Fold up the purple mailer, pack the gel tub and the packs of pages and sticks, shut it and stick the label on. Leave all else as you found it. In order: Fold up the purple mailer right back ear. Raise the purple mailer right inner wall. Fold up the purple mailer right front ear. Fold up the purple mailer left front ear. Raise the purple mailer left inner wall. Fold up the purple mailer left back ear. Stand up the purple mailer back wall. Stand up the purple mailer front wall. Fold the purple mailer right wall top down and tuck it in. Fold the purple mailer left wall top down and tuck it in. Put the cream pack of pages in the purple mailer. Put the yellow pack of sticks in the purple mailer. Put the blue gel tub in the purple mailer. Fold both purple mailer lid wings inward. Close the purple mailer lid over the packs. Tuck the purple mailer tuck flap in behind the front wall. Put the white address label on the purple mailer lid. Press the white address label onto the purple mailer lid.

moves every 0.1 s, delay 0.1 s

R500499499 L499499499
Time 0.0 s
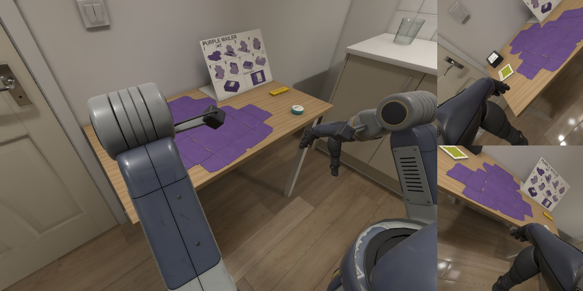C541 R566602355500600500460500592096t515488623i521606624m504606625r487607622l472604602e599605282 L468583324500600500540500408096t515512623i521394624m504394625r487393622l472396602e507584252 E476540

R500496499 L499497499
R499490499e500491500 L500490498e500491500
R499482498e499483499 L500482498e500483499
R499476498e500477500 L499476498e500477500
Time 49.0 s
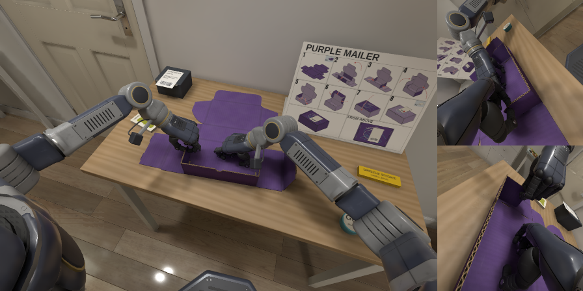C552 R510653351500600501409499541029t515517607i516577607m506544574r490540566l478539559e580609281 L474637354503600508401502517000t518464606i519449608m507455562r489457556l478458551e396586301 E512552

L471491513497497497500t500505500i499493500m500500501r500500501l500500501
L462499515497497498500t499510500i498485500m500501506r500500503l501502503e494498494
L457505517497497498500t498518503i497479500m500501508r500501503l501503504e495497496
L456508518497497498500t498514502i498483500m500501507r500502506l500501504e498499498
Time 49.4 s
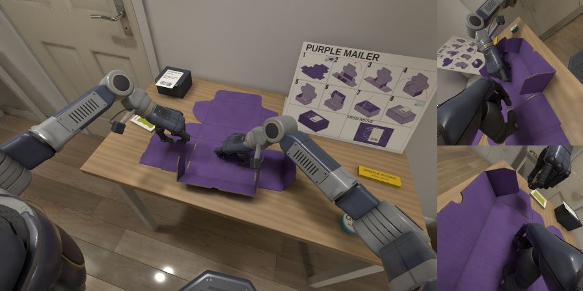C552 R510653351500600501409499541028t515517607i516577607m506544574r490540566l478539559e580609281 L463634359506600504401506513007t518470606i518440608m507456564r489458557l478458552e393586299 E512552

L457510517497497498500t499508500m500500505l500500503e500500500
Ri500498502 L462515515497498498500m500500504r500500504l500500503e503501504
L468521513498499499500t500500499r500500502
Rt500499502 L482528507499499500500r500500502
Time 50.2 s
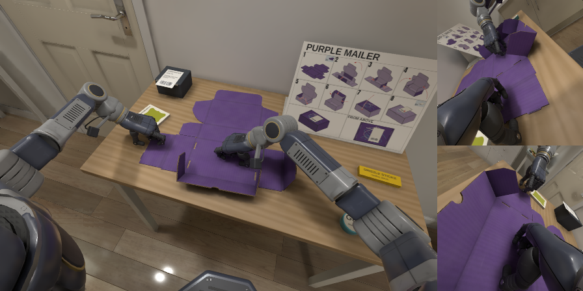C552 R510652351500600501409499541029t515517607i516577608m506544574r490540566l478539559e580609281 L440652368510599499401510508028t516483607i516423608m507457574r490459565l478460559e398591300 E512552

L506503499500500500500
L508503498e500499500
Rt499499502 L508503499l501500500
Rt498499502 L506503499
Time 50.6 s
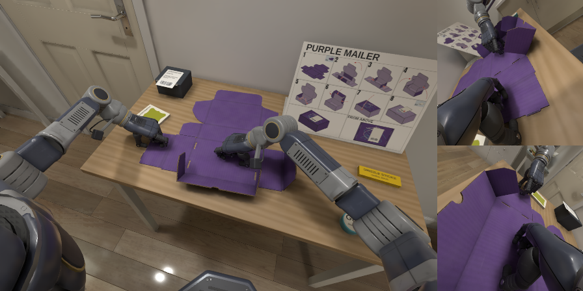C552 R510653351500600501409499541028t515517607i516577607m506544574r490540566l478539559e580609281 L442653368510600500401510507028t516483607i516423608m507457574r490460566l478461559e398591301 E512552

Ri499500502
hold
Rt498498502 Lt501499499
L504503499
L504501499499500498500
L504498499499500497500t501498499
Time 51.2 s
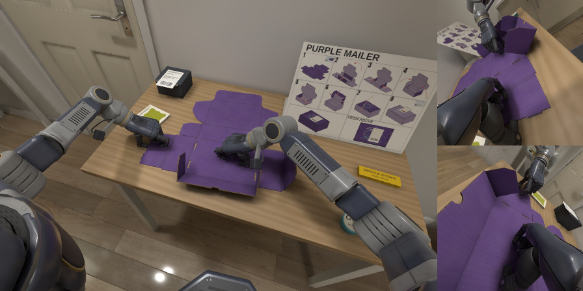C552 R510653351500600501409499541029t515517607i516577607m506544574r490540566l478539559e581609281 L442653368510600500401510507029t516484607i516423608m507457574r490460566l479461559e398591301 E512552

L504496499499500497500
L504494499500500497500
Ri499501502 L505493499500500496500
L505492499499500495500
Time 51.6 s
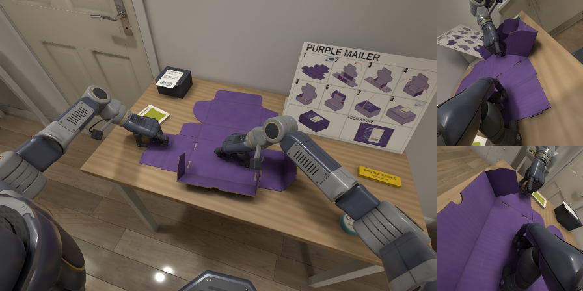C552 R510653351500600501409500541029t515516607i516576607m506544574r490540566l478539559e581609280 L442651367513599499401513507030t516485607i516423608m507457574r490460566l479461559e398591300 E512552

L506490499499500495500
Ri499502502 L508489498499501495500t501497498
L509488498499501494500
L510488498499500493500
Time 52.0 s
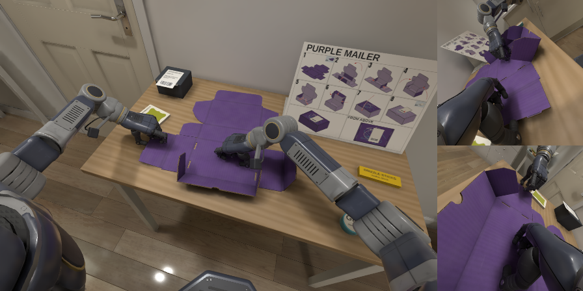C552 R510653351500600501409500541029t515516607i516576607m506544574r490540566l478539559e581609280 L443647367520598498402521507030t516485607i516423608m507457574r490460566l479461559e398592300 E512552

L512487497499500494500t501496498
Rt498499502i499503502 L515487497499500494500
L520486496499500495500e498500497
L525488494e498500498
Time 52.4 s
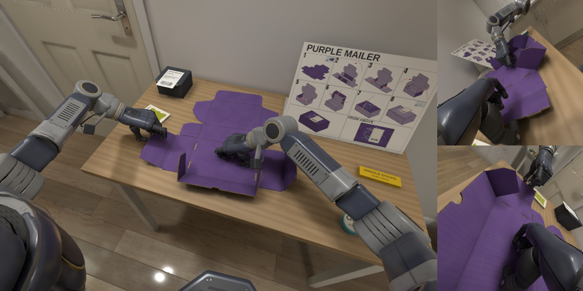C552 R511653351500600501409500541029t515516607i516577607m506544574r490540566l478539559e581609280 L445641367527596498404528507029t516484607i516423608m507457574r490460566l479461559e397592299 E512552

L532491493499501498500e500503498
L536496493e502506499
L538504493499501500500t501501500e505508500
L538512493t501504501e507510501
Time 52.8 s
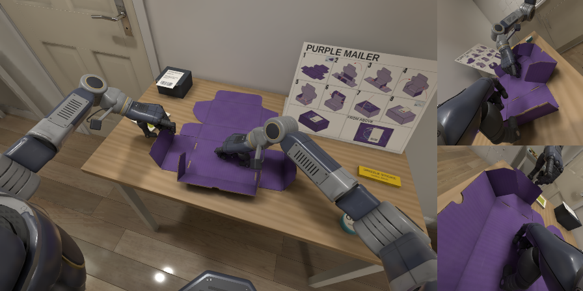C552 R510653351500600502409499541028t514517607i516578607m506544574r490540566l478539559e580609281 L457633365530596498405530507023t516478604i516423608m507457574r490460566l479461559e396591299 E512552

L534520494500500501500t500507502e508511502
Rt498497503 L531521494500500501500t500504501e509511502
L524523495500500502500t499503501e510510502
L517526496500500502500e509510501
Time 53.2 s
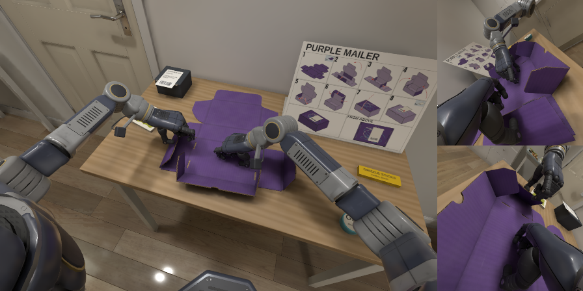C552 R510652350500600501409499541028t514517607i516578607m506544574r490540566l478539559e580609280 L471641361527596498404527507028t517483607i516423608m507457574r490460566l479461559e400596300 E512552

L510523498500500502500t500502500
L505518500500500502500
L502510500t500501500
Rt498497503
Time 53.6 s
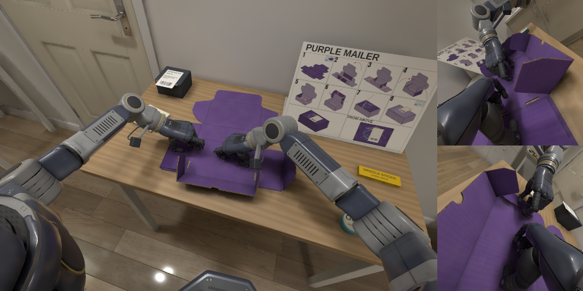C552 R510653351500600501409499541028t514517607i516577607m506544574r490540566l478539559e580609281 L475649360524597498403524507029t516484607i516423608m507457574r490460566l479461559e402598300 E512552

hold
Rt498496503 L500503501
L500501501
L495490502
Ri499503502 L490475503
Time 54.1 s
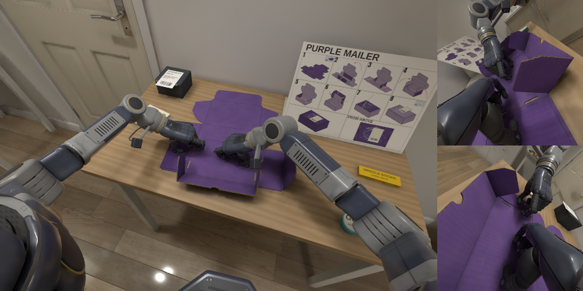C552 R510653351500600501409499541029t514517607i516577607m506544574r490540566l478539559e580609281 L474648360523597498403524507029t516484607i516423608m507457574r490460566l479461559e402598300 E512552

L485464504500500501500e487481501
L482461506500500503500t500500499e487475504
L484469516500499504500e495476511
L489481528500498505500t500499500e507479520
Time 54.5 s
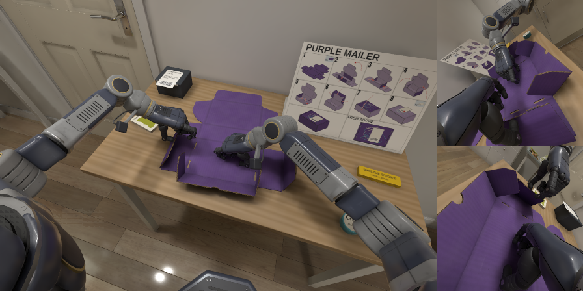C552 R510653351500600501409499541029t514517607i516577607m506544574r490540566l478539559e580609281 L468634363521598499402521507029t516484607i516423608m507457574r490460566l479461559e398591301 E512552

L496498539500497505500e520484529
Ri499504502 L502512545500497505500e531489532
L505522545500497505500e539494532
L504530540500497504500e542497527
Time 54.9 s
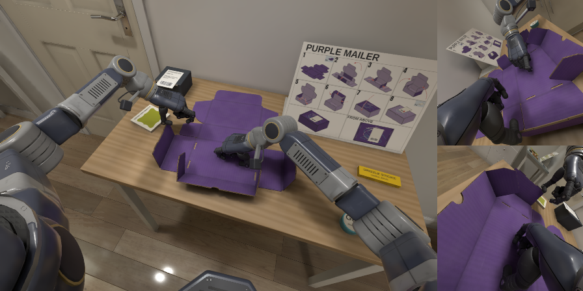C552 R510653351500600502409499541029t514517607i516577607m506544574r490540566l478539559e580609281 L466636382512599499401512502029t516484607i516423608m507457574r490460566l479461559e410583316 E512552

L503536525501498502500
L502537510
L501533502501500501500
L502523501
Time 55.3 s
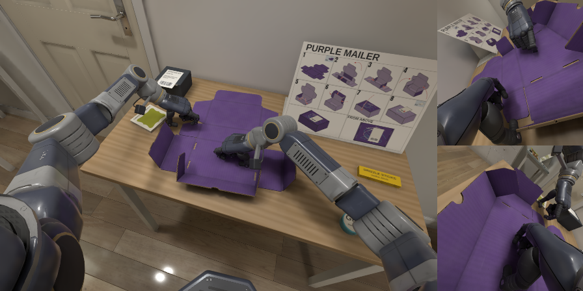C552 R510653350500600501409500541029t514517607i516577607m506544574r490540566l478539559e580609280 L467650389511599500401511501029t516484607i516423608m507457574r490460566l479461559e422586320 E512552

L505512500
L506504499
Ri499504502 L507503498
L507503498
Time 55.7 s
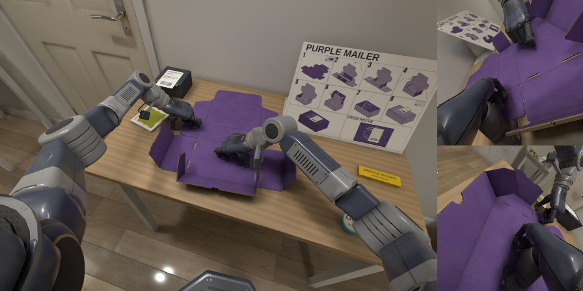C552 R510653351500600502409499541029t514517607i516577607m506544574r490540566l478539559e580609281 L469653389510600500400510501029t516484607i516423608m507457574r490460566l479461559e424587321 E512552

L505503499
hold
Rt499496503i499505502 Lt501499499
hold
Lt501498499
L504501499499500498500
L504499499499500497500
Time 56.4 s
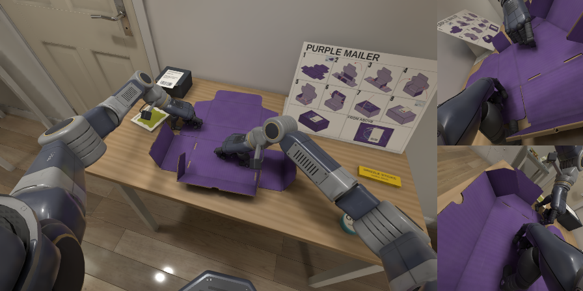C552 R510653351500600501409500541029t514516607i516577607m506544574r490540566l478539559e580609281 L470653389509600501400509501029t516484607i516423608m507457574r490460566l479461559e424587320 E512552

L504497499500500497500
L504495499500500497500
L505493498499500496500
L505493498499500495500t502497499
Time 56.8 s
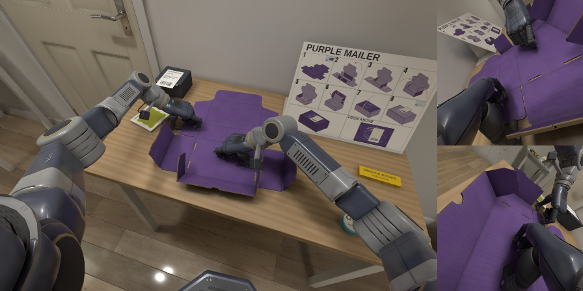C552 R510653350500600501409500541029t514516607i516577607m506544574r490540566l478539559e581609280 L470651388513599500401513501030t515485607i516423608m507457574r490460566l479461559e423588320 E512552

L506492498500500495500
L507491498500500495500t502497498
L509490498500500495500
L510490498499500495500
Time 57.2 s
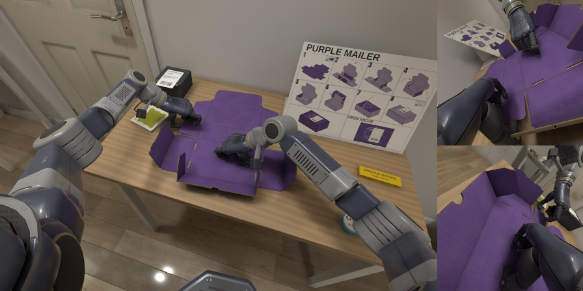C552 R510653350500600501409500541029t514516607i516577607m506544574r490540566l478539559e581609280 L470648388519598500402519500030t515485607i516423608m507457574r490460566l479461559e421588319 E512552

Rt499497503 L512489497499500494500
L514489497499500495500t503497498
L518489496e496499499
L523489495t502497498e496498499
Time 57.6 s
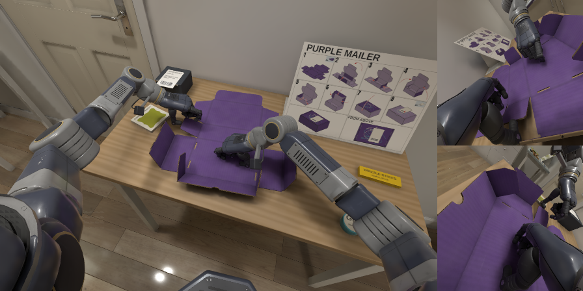C552 R510653350501600501409500541029t514516607i516577607m506544574r490540566l478539559e581609281 L473641388526597500403526500028t516483607i516423608m507457574r490460566l479461559e420587319 E512552

Ri499505503 L529492493500501500500e498499499
L533496492500501502500
L536504492499500504500t501501500
Rt499497503 L537511493499500504500t501504501
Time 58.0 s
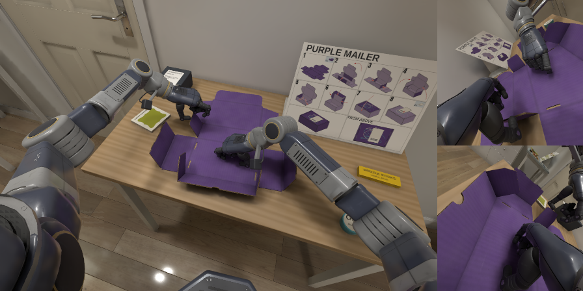C552 R510653351500600502409499541029t514517607i516578607m506544574r490540566l478539559e581609281 L483636386523597501403523501024t517479605i516423608m507457574r490460566l479461559e420586320 E512552

L533511494500500504500t500503501
L529515494500500504500t500503501
L523521495500500504500t499503501
L518524497500500504500t499502500e514504503
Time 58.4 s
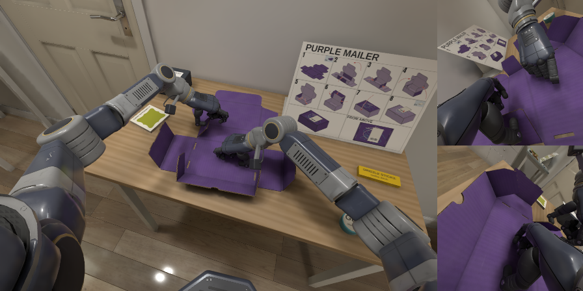C552 R510653350500600501409499540029t514517607i516578607m506544574r490540566l478539559e580609280 L496642383517599500401517501028t518483607i516423608m507457574r490460566l479461559e426588321 E512552

L511522498e510503502
L505516499t499501500
L501509500
hold
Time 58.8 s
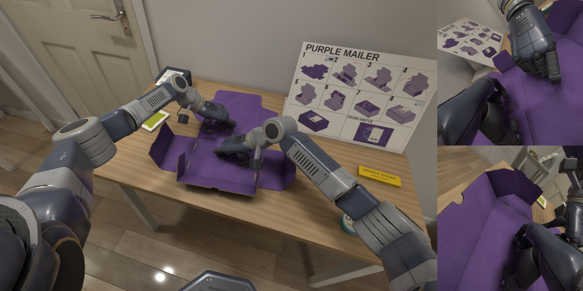C552 R510653350500600501409499540029t514517607i516578608m506544574r490540566l478539559e580609280 L500650382514599500401514501029t516484607i516423608m507457574r490460566l479461559e428589321 E512552

Lt499500500
hold
L500502501t500497500i501504500
L497495501501501501500t500495500i500505500
L494488502502503502500i500505500
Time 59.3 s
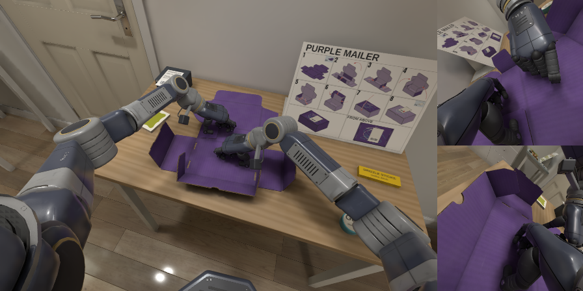C552 R510653351500600501409499541029t514517607i516578607m506544574r490540566l478539559e580609281 L500650382513599500401513501027t516483607i517425608m507457574r490460566l479461559e429589321 E512552

Rt500496503i500504502 L492483503502504502500t500496500i500505500
L491483504503503502500t501497500i501505500
L488486505503503502500i501505500
Ri499503502 L486489505502504502500i501505500
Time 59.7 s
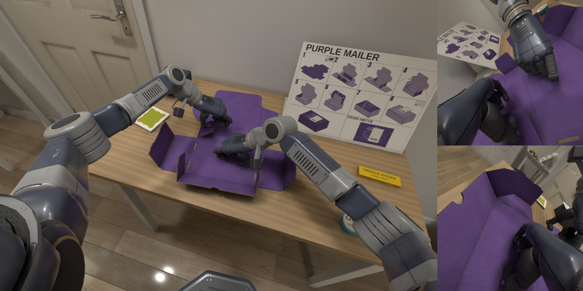C552 R510653350500600501409499540029t514517607i516578607m506544574r490540566l478539559e580609280 L495642383510599505401510507017t517477607i517433608m507457574r490460566l479461559e425585322 E512552

L487491505502503502500t500497500i500505500
L488492505503503503500t500496500i500505500
L488496504503503502500t500495500i500505500
L489500503502502502500t501496500i501505500
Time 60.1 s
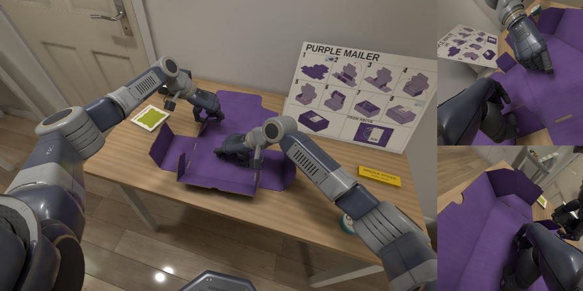C552 R510653350500600501409499540029t514517607i516578607m506544574r490540566l478539559e580609280 L490639385507599508401506512010t517473607i518439608m507457574r490460566l479461559e423583322 E512552

L490501503501502502500t501496500i501505500
L490501503502502502500t500496500i500505500e497495501
L490501503502502502500t500496500i501505500
L490501503502502502500t500496499i501505499
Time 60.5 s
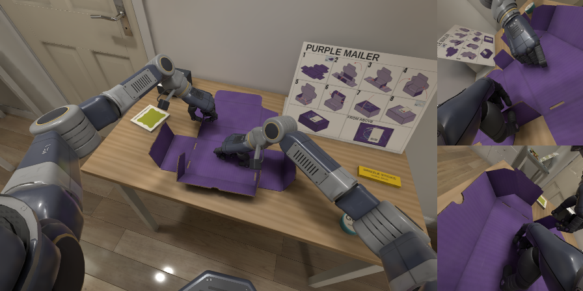C552 R510653350500600501409499540029t514516607i516578607m506544574r490540566l478539559e580609280 L485639387504599511401503515002t518468607i519445608m507457574r490460566l479461559e422581322 E512552

L490501503502502501500t500496499i501504499
L490500502502502501500t500496500
L494501501t500496500i500501500
Lt500498499i500503499
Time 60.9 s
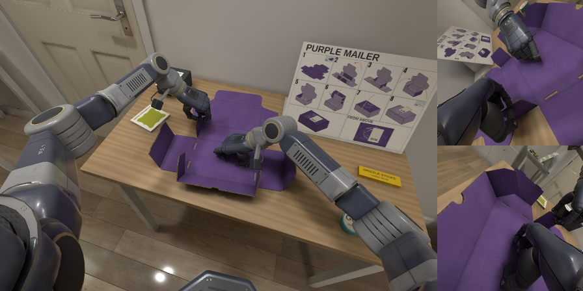C552 R510653350500600501409499540029t514516607i516578607m506544574r490540566l478539559e580609280 L481639388503599514402501518000t518464607i520448608m507457574r490460566l479461559e421581322 E512552

Rt500497503i499503503 Lt501491494i502510494m500500498r500500498l500500498
Lt502484489i503516488m500500497r500500497
Lt503481487i504517486m500500497l501500497
Lt503480487i505519485m500500497r500500497
L498498497503500500500m500500497r500500497l501499498
L497495492507500499500m500500497l501499498
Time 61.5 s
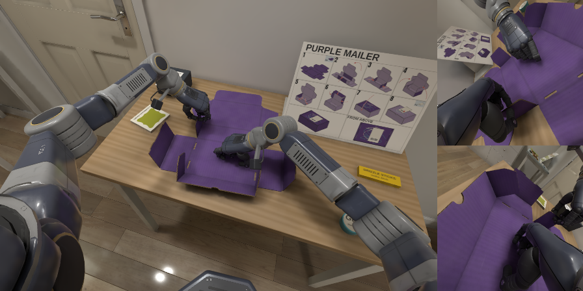C552 R510653350500600501408499540029t514516607i516578608m506544574r490540566l478539559e580609280 L481639388503599514402501518000t518463606i519449608m507457570r490460562l479461556e421581322 E512552

L496494487511500498500m500500497r500499497l500500498
L496494483513500498500m500500497l500500498e467506478
L495496479514500498500e466508473
L495498476515500497500m500500497r500499497l500499498e468512469
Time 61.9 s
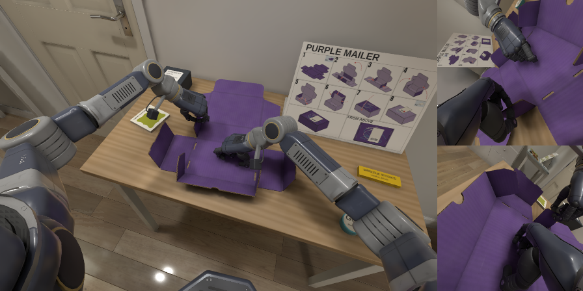C552 R509653350500600501408499540029t514516607i516578608m506544574r490540566l478539559e580609280 L480636383506596528402501518000t518463606i519449608m507456566r490459559l479460554e409583314 E512552

Ri499503502 L495500475513500497500
L496503476510500498500
L496505477506500499500m500499499r500499499l500499499
L496507478
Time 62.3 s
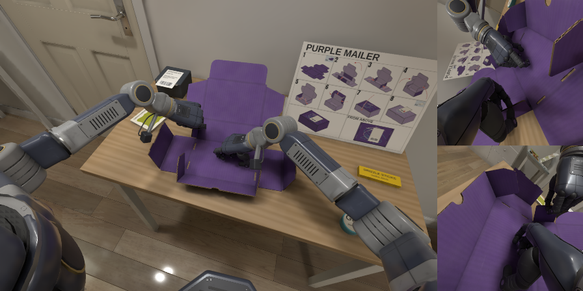C552 R509653350500600501408499540029t514516607i516578608m506544574r490540566l478539559e580609280 L479635375510588547402501518000t518463607i519449608m507456564r490458556l478459552e397589302 E512552

L497509480
L497510483e493503488
L497510486e494502490
L498509488e496504491
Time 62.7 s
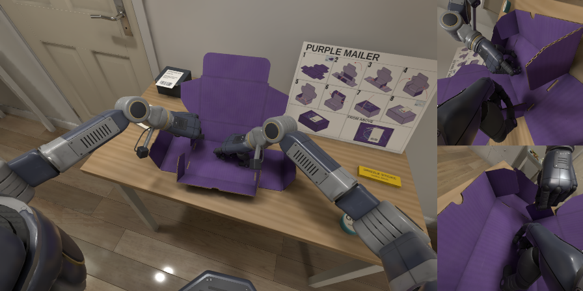C552 R509653350500600501408499540029t514517607i516578608m506544574r490540566l478539559e580609280 L477638367510586549402502518000t518462606i519449608m507456563r490457556l478458551e393592295 E512552

L499509490e497504492
L498508492e498503494
L499509494e499503495
L500509496e500503497
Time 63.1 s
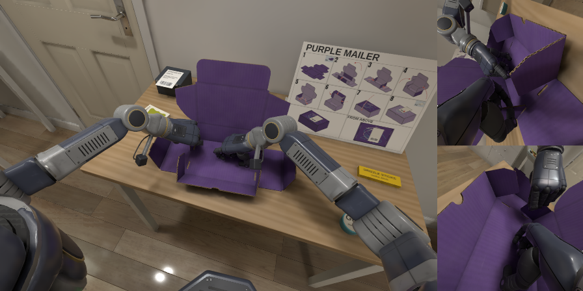C552 R509653350500600501408499540029t514516607i516578607m506544574r490540566l478539559e580609281 L476642364510586549402502518000t518462606i519449608m507456563r490457556l478458551e392594292 E512552

L500507498
hold
Ri499502502
hold
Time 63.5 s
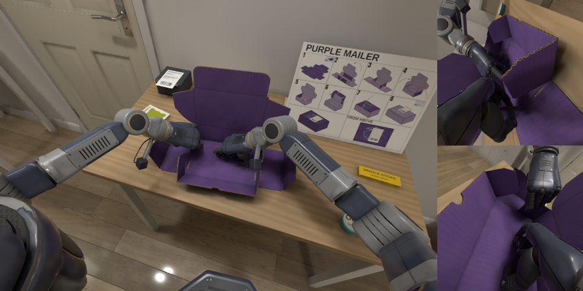C552 R510653351500600501408499540029t514517607i516578607m506544574r490540566l478539559e580609281 L476644363510586549402502518000t518463606i519449608m507456563r490457556l478458551e392595291 E512552

hold
L499504501
L499506501
Rt501497503
hold
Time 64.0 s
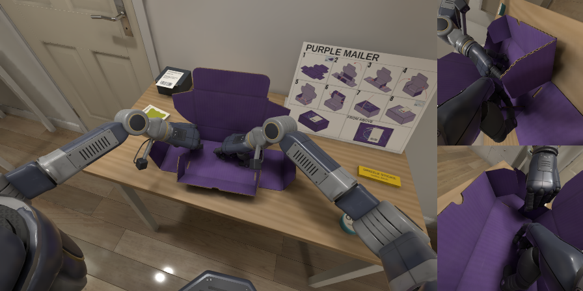C552 R510653351500600502408499540029t514517607i516578607m506544574r490540566l478539559e580609281 L476644363511587549402502518000t518463606i519449608m507456563r490457556l478458551e392595291 E512552

L500504502
Lt502481488i505520483
hold
L500505502
L500506502
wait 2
R503502498t501493506i498505505
R503488498t501492506i498506506
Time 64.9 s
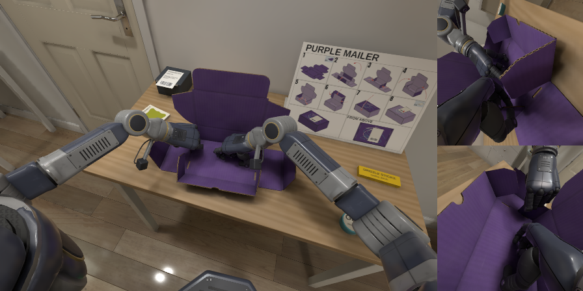C552 R510653351500600501408499540029t514517607i516578608m506544574r490540566l478539559e580609281 L476644363511586549402502518000t518463606i519449608m507455563r490457556l478458551e393595291 E512552

R503478499t502492504
R502474499t501500499i500500499
R501484498t501503497i501497497 L499506500
R500495499t500504497
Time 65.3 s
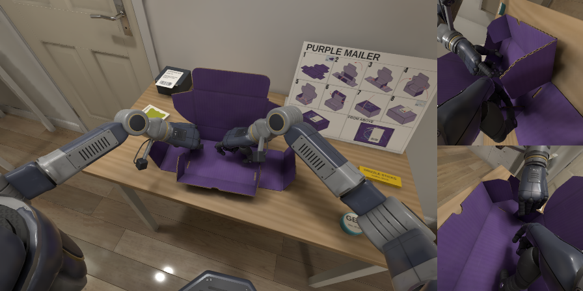C552 R510644349500600500408500540038t516510612i515583612m506544574r490540566l478539559e582607281 L476644362511586549402502518000t518463606i519449608m507455563r490457556l478458551e392595290 E512552

hold
hold
R503486495501498502500t501504497i501496497
R507471488501496503500t501504497i501495497e513495497
R514465479503494502500t501505498i501495498e519495492
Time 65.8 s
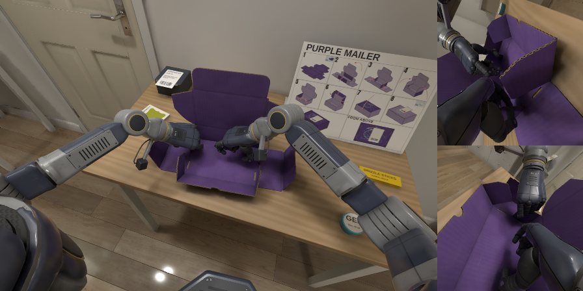C552 R511639348498600501408498538030t516516608i516578608m506544574r490540566l478539559e585605281 L476644362511586549402502518000t518463606i519449608m507455563r490457556l478458551e392595290 E512552

R520468470504492500500t500505499i500495500e522498485
R524473463504492497500t500505500i500495500
R526481462505493495500i500495500
R522498470505495496500i501495500
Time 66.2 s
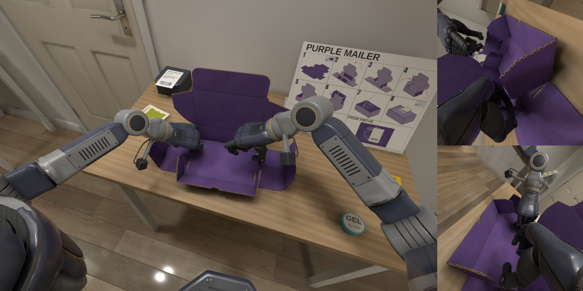C552 R519627337499600507404497529022t516521607i517572608m506544574r490540566l478539559e592605275 L476644362511586549402502518000t518463606i519449608m507455563r490457556l478458551e392595290 E512552

R516515481505497497500t501501500i501495500
R508522492t501501500i501495500
R502521498t500504500i500495500
R500513500t500504500i500495500
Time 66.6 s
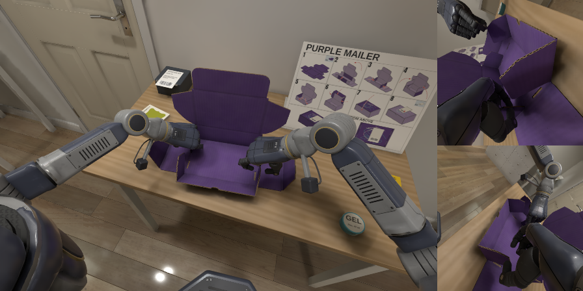C552 R526631328503599514403499524016t517523607i518565608m506544574r490540566l478539559e595611263 L476644362510586549402502518000t518463606i519449608m507455563r490457556l478458551e392595290 E512552

Rt500504499i500495500
Rt501504499i501495500
Rt501504500i501495500
Rt500504500i500495500
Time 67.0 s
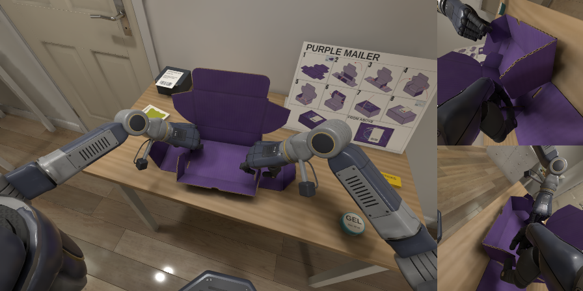C552 R526634328503599514403500524007t518529606i518559608m506544574r490540566l478539559e595612263 L476644362510586549402502518000t518463606i519449608m507455563r490457556l478458551e392595290 E512552

Rt500504500i500495500
R500501499t500504500i501495500
Rt500504500i501495500
Rt500504500
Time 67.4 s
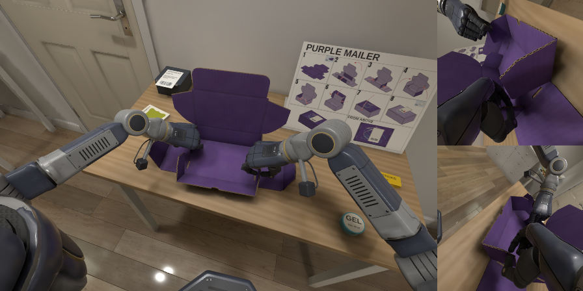C552 R526634328503599513403500524001t518533606i519554608m506544574r490540566l478539559e595612263 L476644362510586549402502518000t518463606i519449608m507455563r490457556l478458551e392595290 E512552

R500500500t500504500
Rt500502498i500496497
Rt501509494i502489492m500500497r500501498l501500498
Rt502516489i504483487r500500497
